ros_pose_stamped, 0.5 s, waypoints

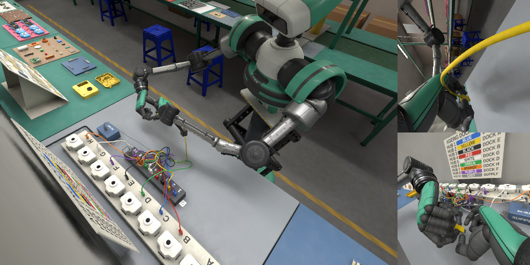R 513 -143 94, -49 59 -64, 77 64 -1, 12, tips 17 28 106, 18 66 107, 7 44 74, -10 40 65, -21 39 59. L 512 -147 108, 51 -54 -67, 72 69 -2, 2, tips 18 -34 107, 19 -56 109, 7 -45 63, -10 -42 56, -22 -41 51. Base. Camera 658 577 796, -31 -59 -74, -91 40 6
right_pose: {position: {x: 0.5135, y: -0.1435, z: 0.0942}, orientation: {x: -0.386, y: -0.819, z: -0.178, w: 0.386}}
right_gripper: {position: 0.0122}
right_thumb: {thumb_x: 0.0173, thumb_y: 0.0276, thumb_z: 0.1064}
right_index: {index_x: 0.0175, index_y: 0.0661, index_z: 0.1074}
right_middle: {middle_x: 0.0066, middle_y: 0.0435, middle_z: 0.0738}
right_ring: {ring_x: -0.0097, ring_y: 0.0399, ring_z: 0.0650}
right_little: {little_x: -0.0214, little_y: 0.0390, little_z: 0.0594}
left_pose: {position: {x: 0.5124, y: -0.1466, z: 0.1077}, orientation: {x: 0.355, y: 0.843, z: -0.166, w: 0.370}}
left_gripper: {position: 0.0020}
left_thumb: {thumb_x: 0.0177, thumb_y: -0.0336, thumb_z: 0.1070}
left_index: {index_x: 0.0187, index_y: -0.0563, index_z: 0.1095}
left_middle: {middle_x: 0.0066, middle_y: -0.0450, middle_z: 0.0626}
left_ring: {ring_x: -0.0099, ring_y: -0.0425, ring_z: 0.0561}
left_little: {little_x: -0.0217, little_y: -0.0413, little_z: 0.0510}
base: {forward: 0.0000, left: 0.0000, turn_left: 0.000}

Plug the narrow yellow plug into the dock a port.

right_pose: {position: {x: 0.5423, y: -0.1759, z: 0.1062}, orientation: {x: -0.386, y: -0.819, z: -0.179, w: 0.385}}
right_gripper: {position: 0.0126}
right_thumb: {thumb_x: 0.0172, thumb_y: 0.0275, thumb_z: 0.1064}
right_index: {index_x: 0.0174, index_y: 0.0663, index_z: 0.1083}
right_middle: {middle_x: 0.0066, middle_y: 0.0436, middle_z: 0.0739}
right_ring: {ring_x: -0.0097, ring_y: 0.0399, ring_z: 0.0661}
right_little: {little_x: -0.0210, little_y: 0.0391, little_z: 0.0592}
left_gripper: {position: 0.0004}
left_thumb: {thumb_x: 0.0206, thumb_y: -0.0565, thumb_z: 0.0918}
left_index: {index_x: 0.0235, index_y: -0.0334, index_z: 0.0919}
left_middle: {middle_x: 0.0066, middle_y: -0.0451, middle_z: 0.0626}
left_ring: {ring_x: -0.0100, ring_y: -0.0428, ring_z: 0.0561}
left_little: {little_x: -0.0209, little_y: -0.0405, little_z: 0.0516}
base: {forward: 0.0000, left: 0.0001, turn_left: -0.001}
